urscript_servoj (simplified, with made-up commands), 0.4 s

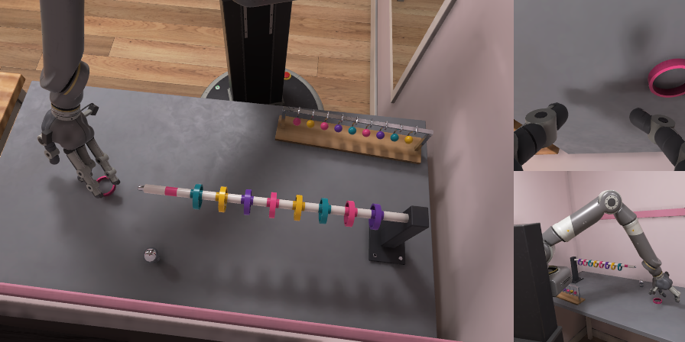R joints 68 54 6 98 -72 -4 -39, 399 -597 867, 32 -37 -87, 67 74 -7, 67, tips 0 -46 176, 30 125 157, 0 44 178, -30 124 157. Torso joints 859. Base. Camera 881 -191 1784, -37 7 -92, 20 98 0
servoj([1.1855, 0.9505, 0.1041, 1.7157, -1.2595, -0.0705, -0.6891])
rq_move(143)
set_thumb([0.000, -0.046, 0.176])
set_index([0.030, 0.125, 0.157])
set_middle([0.000, 0.044, 0.178])
set_ring([-0.030, 0.124, 0.157])
set_torso([0.859])
set_base([0.000, 0.000, 0.0000])

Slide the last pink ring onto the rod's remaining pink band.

servoj([1.2914, 0.9658, 0.1688, 1.7782, -1.5196, -0.3266, -0.6853])
set_thumb([0.000, -0.047, 0.176])
set_index([0.030, 0.124, 0.157])
set_ring([-0.030, 0.125, 0.157])
set_base([0.000, 0.000, 0.0001])
